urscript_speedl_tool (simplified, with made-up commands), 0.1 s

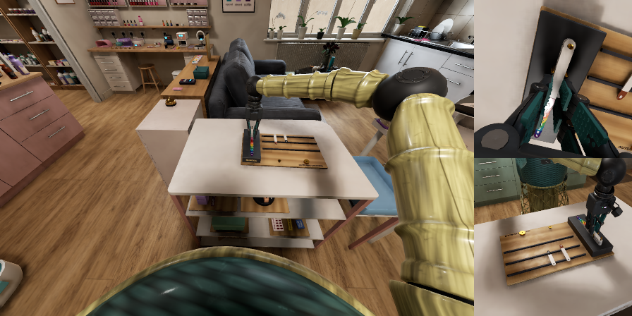R 80 494 683, 0 99 -13, 100 0 -6, 13. Camera 577, 0 70 71, 100 0 0

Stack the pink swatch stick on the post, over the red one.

speedl(in_tool([0.001, 0.007, 0.000, 0.00, 0.00, 0.00]), a=5)
rq_move(202)
